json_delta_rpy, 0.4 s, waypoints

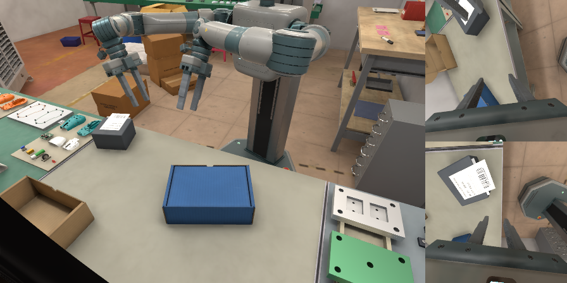R 652 -123 151, -7 37 -93, -98 -18 0, 44. L 566 53 160, 49 10 -87, -85 -17 -50, 71. Base. Camera 1022 643 595, -54 -55 -63, -71 71 -1

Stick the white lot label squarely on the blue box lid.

{"right": {"position": {"x": 1.0, "y": -23.1, "z": -3.1}, "rotation": {"roll": 1.1, "pitch": -11.2, "yaw": 2.1}, "grip": 0.45}, "left": {"position": {"x": 16.5, "y": 55.9, "z": -2.2}, "rotation": {"roll": -1.8, "pitch": 4.5, "yaw": 5.0}, "grip": 0.21}, "base": {"forward": 0.0, "left": 0.1, "turn_left": 0.0}}
